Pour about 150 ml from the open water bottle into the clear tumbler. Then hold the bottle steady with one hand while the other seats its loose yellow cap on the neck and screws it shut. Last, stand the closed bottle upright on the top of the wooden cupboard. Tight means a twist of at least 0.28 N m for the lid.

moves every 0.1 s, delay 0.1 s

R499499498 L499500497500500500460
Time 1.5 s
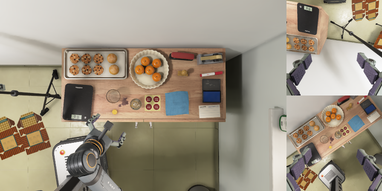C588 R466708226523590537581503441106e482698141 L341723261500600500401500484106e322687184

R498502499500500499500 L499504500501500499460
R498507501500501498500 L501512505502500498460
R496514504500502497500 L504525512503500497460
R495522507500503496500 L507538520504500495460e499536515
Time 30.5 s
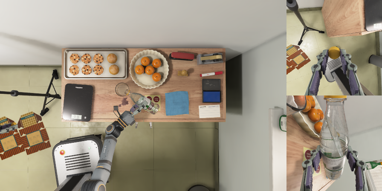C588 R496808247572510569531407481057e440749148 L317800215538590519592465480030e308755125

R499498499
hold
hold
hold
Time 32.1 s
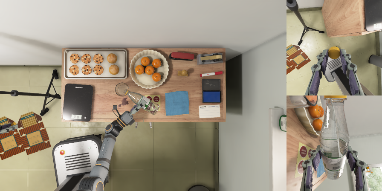C588 R496807247573503568512401492057e438749151 L317800215538590519592465480030e308755125

R499494499
R499495499498500497500
R499495499499500498500
hold
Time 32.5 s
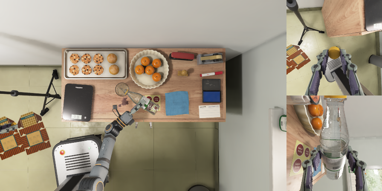C588 R496806247573502568506400497057e438749151 L317800215538590519592465480030e308755125

R499496498500500498500
R499496498
R499496498499500498500
R499496499
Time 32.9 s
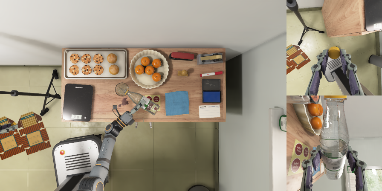C588 R496805247573501568504400497057e438749151 L317800215538590519592465480030e308755125

R499496499
R499496499500500499500
R499496499500500498500
hold
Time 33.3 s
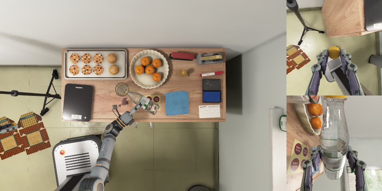C588 R496805247573501568503400498057e438749150 L317800215538590519592465480030e308755125

R499496499
R499496499499500499500
hold
R499496498499500498500
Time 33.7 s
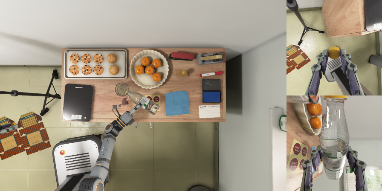C588 R496804247573500568502400499057e438749150 L317800215538590519592465480030e308755125

hold
R499496499
R499496499500500499500
R499496499499500499500
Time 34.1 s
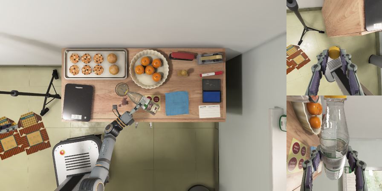C588 R496804247573500568500400500057e438749150 L317800215538590519592465480030e308755125

R499496499499500498500
hold
R498496499
R498496499500500499500
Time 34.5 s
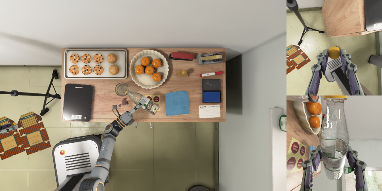C588 R496803247573500568499400501057e438749150 L317800215538590519592465480030e308755125

R499496499500500499500
R499497499
R500503498503500504500
R500509498507500511500
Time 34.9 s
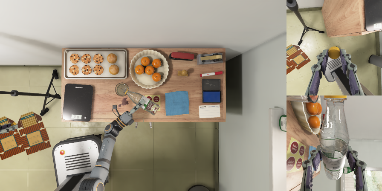C588 R495803247573499568498400501057e439749150 L317800215538590519592465480030e308755125

R499512498510500516500
R500510498512500519500
R500506498513500521500
R501500497513500522500
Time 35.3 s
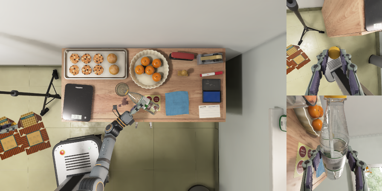C588 R496807247573505569515402490057e438749151 L317800215538590519592465480030e308755125

R501495497514500522500
R500490498514500521500
R499489499514500521500
R498488500513500521500
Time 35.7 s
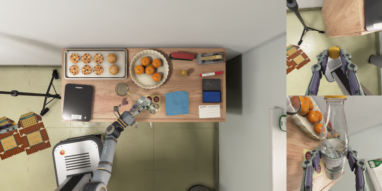C588 R496806247571512570539411475057e441748146 L317800215538590519592465480030e308755125

R497488501512500520500
R495488501512500518500
R495489501510500514500
R496491500508500511500
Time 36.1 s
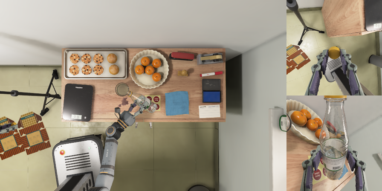C588 R495803247567518572557426464057e446747141 L317800215538590519592465480030e308755125

R497493500
hold
hold
hold
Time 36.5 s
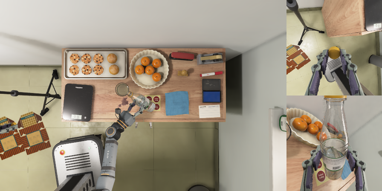C588 R495802248566519573563433460057e448746139 L317800215538590519592465480030e308755125

hold
hold
hold
hold
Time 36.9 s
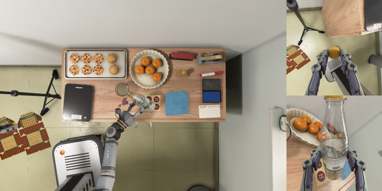C588 R495802248566519573563433460057e448746139 L317800215538590519592465480030e308755125

hold
hold
hold
hold
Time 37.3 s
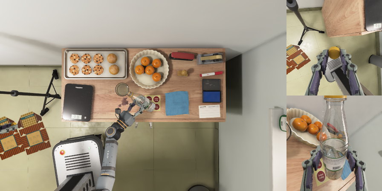C588 R495802248566519573563433460057e448746139 L317800215538590519592465480030e308755125

hold
hold
hold
hold
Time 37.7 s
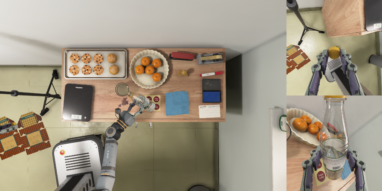C588 R495802248566519573563433460057e448746139 L317800215538590519592465480030e308755125

R498497500502500503500
R497496500504500506500
R495495502507500510500
R493494502509500514500
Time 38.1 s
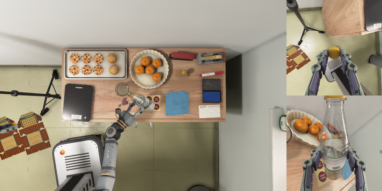C588 R494801248565520573565437459057e448746139 L317800215538590519592465480030e308755125

R491494503511499517500
R487493503512499519500
R475493498511496520500
R461492492510493519500
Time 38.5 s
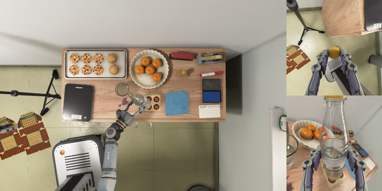C588 R491800249560523576576456453057e450745137 L317800215538590519592465480030e308755125

R446493484507489517500
R436493481506486514500
R431490484506484512500
R430486491508482512500
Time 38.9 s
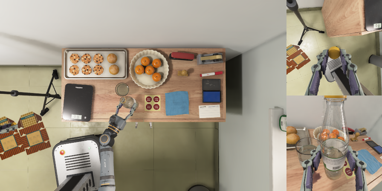C588 R475798245546527585588475460057e452743128 L317800215538590518592465480030e308755125

R431483502508480511500
R432483511508478510500
R434486521506477508500
R434490529503476506500
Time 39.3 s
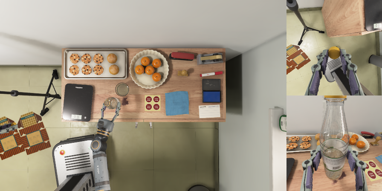C588 R453794246524523594597489478057e450743121 L317800215538590519592465480030e308755125

R435497534500476505500
R434502535497476503500
R433507532494477502500
R431509528493477501500
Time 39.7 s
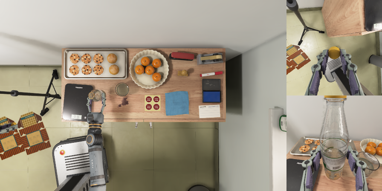C588 R433793257498524597600495503057e443748126 L317800215538590519592465480030e309755125

R428507522494477501500
R426504516496477501500
R424500511498477501500
R424497507501477501500
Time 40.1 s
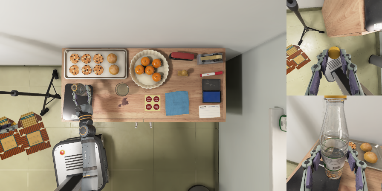C588 R410796265475530592596497527057e434752135 L317800215538590519592465480030e309755125

R423494504503478502500
R423494502505478502500
R424500502505478501500
R425507502504478499500
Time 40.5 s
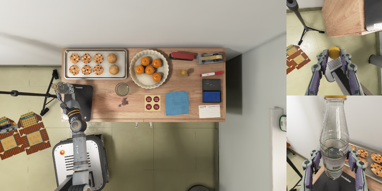C588 R386796267453527584587498549057e423755141 L317800215538590519592465480030e309755125

R428517499501477497500
R431524496498477495500
R439531490494477492500
R446535485493478490500
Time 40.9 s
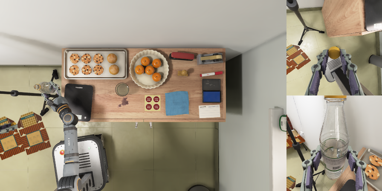C588 R364802267435528571573495568057e412754151 L317800215538590519592465480030e309755125

R454538479492478488500
R460538473492479488500
R466537468493479487500
R471536463495479487500
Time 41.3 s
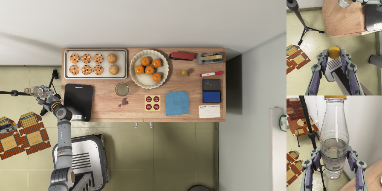C588 R349814261425542552554494584057e405751160 L317800215538590519592465480030e309755125

R475534458497478487500
R478532455499478488500
R481530452502478489500
R482527450504478491500
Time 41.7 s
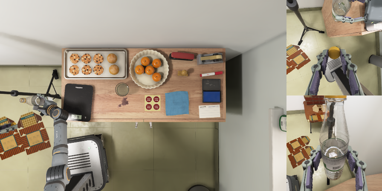C588 R341826248422554532532490594057e401750164 L317800215538590519592465480030e309755125

R485523452506479493500
R487519455506481495500
R490514464506485497500
R492510472505488498500
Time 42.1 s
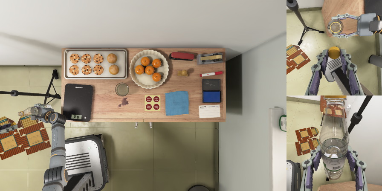C588 R336834234421559517509483598057e398750162 L317800215538590519592465480030e309755125

R496505483
hold
hold
R500498498
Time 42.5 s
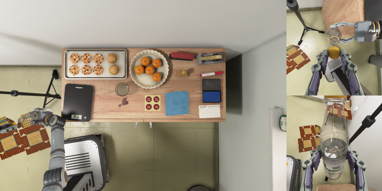C588 R334836228421560513501479598057e397750160 L317800215539590519592465480030e308755125

hold
hold
hold
hold
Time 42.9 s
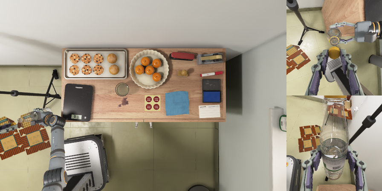C588 R334836228421560513501480598057e397751160 L317800215538590519592465480030e308755125

L501499499
hold
hold
R500499499500500500495 L504502505
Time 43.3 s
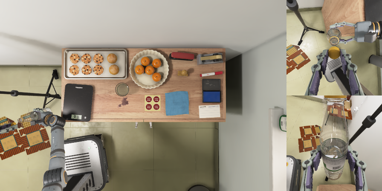C588 R334836228421559513501480598057e397751160 L317800215538590519592465480030e309755125

L506506512
L508509515
L508511514
L507510509
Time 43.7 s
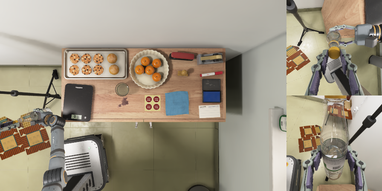C588 R334836228421560513501480598055e397750160 L319803219539590518592465480030e310755128

L506509505
L505508502
L504507501501501501500
R500497499 L503505500504508502500
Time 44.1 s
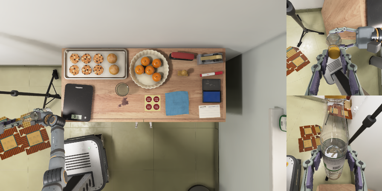C588 R334837228421560513501480598055e397750160 L320806221538591518592465480030e311755130

L502504500508519504500
L501503500515535507500
L500503500520549510500
L500503500525559512500
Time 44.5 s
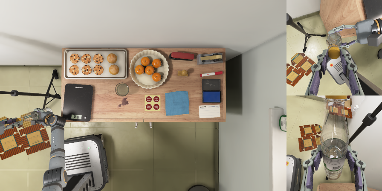C588 R335837228422561513501480598055e397750161 L320806221538591519586473457030e312755130

L500503501527564513500
L501503501527566513500
L501502501527566513500
L500500501527565513500
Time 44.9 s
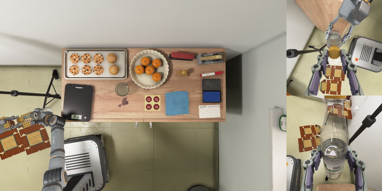C588 R334836228421560513501480598055e397750160 L320807222538591518538503408030e311755131

L500500501528565513500
L501499501528565514500
L501499501528565514500
L502499501528565514500
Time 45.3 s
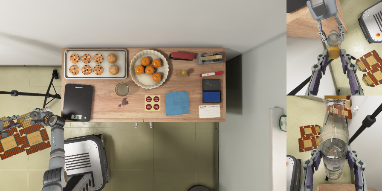C588 R334836228421560513501480598055e397750160 L320807222538591518467532411030e311754131

L502499501528565513500
L503499501528566513500
L503499500528566513500
L503499500528565513500
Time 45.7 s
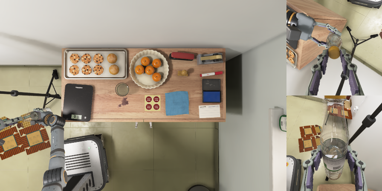C588 R334836228421560513501480598055e397750161 L321807223538591518415542469030e311754132

L503499499528565513500
L503499499528565513500
L503499499528565513500
L503499498528565513500
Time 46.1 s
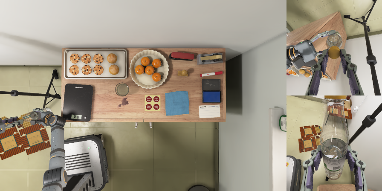C588 R334836228421560513501480598055e397750161 L321807223538591518415527544030e312754132

L503499498528565513500
L502499497528566513500
L502499497527564513500
L502500497525559512500
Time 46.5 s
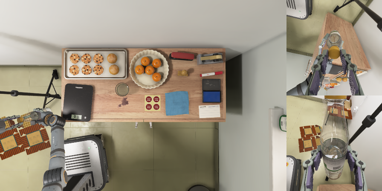C588 R334836228421560513501480598055e397750160 L322807222538591518466495594030e312754131

L501500497521551510500
L501500498516540507500
L501499498512529505500
L501499498507518503500
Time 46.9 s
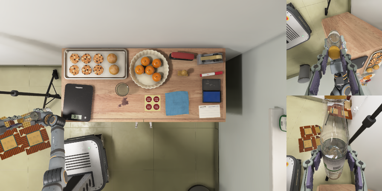C588 R334836228421560513501480598055e397750160 L322807222538591518520473594030e313754131

L501499498504509501500
hold
hold
hold
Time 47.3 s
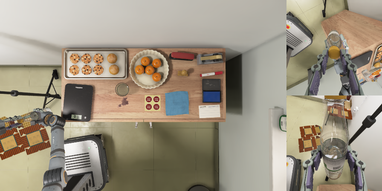C588 R334836228421560513501480598055e397751160 L322807222538591519531469590030e313754131

hold
L501499499504510501500
L500499499508519503500
L500500498511527505500
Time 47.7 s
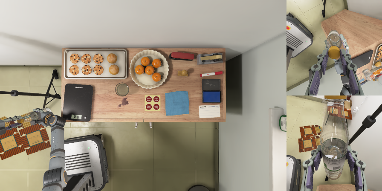C588 R334836228421560513501480598055e397751160 L322807222538591519536467587030e313754131

L500500498512529505500
L500500498509522504500
hold
L501499499
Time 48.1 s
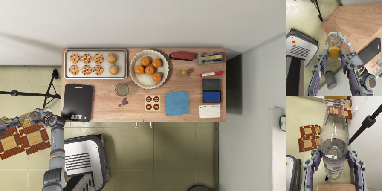C588 R334836228421560513501480598055e397751160 L322807222538591519560461570030e313754130

hold
hold
hold
L500499498504510501500
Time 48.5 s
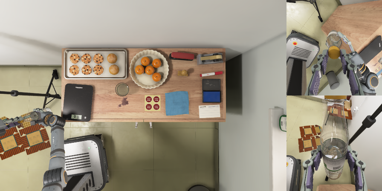C588 R334836228421560513501480598055e397751160 L322807222538591518562461568030e313754130

L500499498508519503500
L500499498511527505500
L500500498512529505500
L500499498509522504500
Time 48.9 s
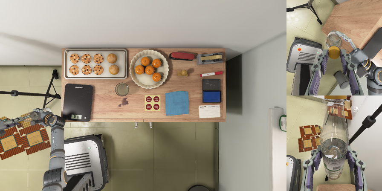C588 R334836228421560513501479598055e397751160 L322807222538591519575458551030e313754130

hold
hold
hold
hold
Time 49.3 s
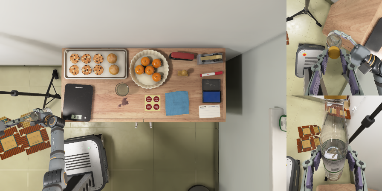C588 R334836228421559515503479598056e397751159 L322807221538590519582457539030e312754130

hold
hold
hold
L500499499501502501528
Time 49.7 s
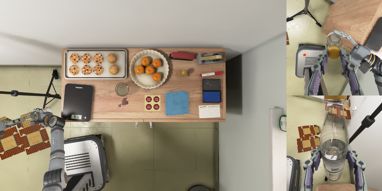C588 R334836228421559515502479598055e397751159 L322807221538590519582457538030e312754130

hold
hold
hold
hold
